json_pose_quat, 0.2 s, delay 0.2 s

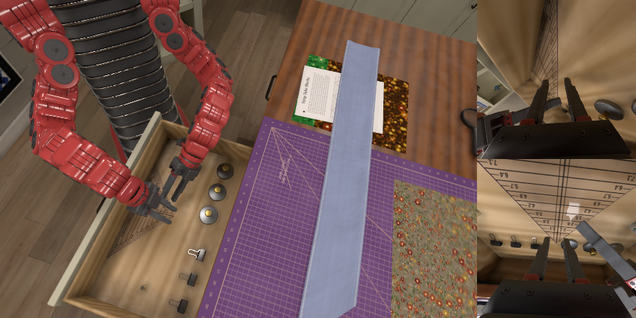R 644 -48 75, 33 32 -89, -71 71 0, 27. L 588 -34 58, 31 -67 -67, 15 73 -67, 32. Camera 867 -2 848, -35 25 -90, 46 89 7
{"right": {"position": [0.644, -0.048, 0.075], "rotation": [0.219, -0.372, 0.898, 0.089], "gripper": 0.027}, "left": {"position": [0.588, -0.034, 0.058], "rotation": [0.174, 0.012, 0.914, -0.367], "gripper": 0.032}}

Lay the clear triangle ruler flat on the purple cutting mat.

{"right": {"position": [0.642, -0.051, 0.073], "rotation": [0.214, -0.371, 0.900, 0.088], "gripper": 0.026}, "left": {"position": [0.593, -0.054, 0.041], "rotation": [0.175, 0.008, 0.914, -0.366]}}
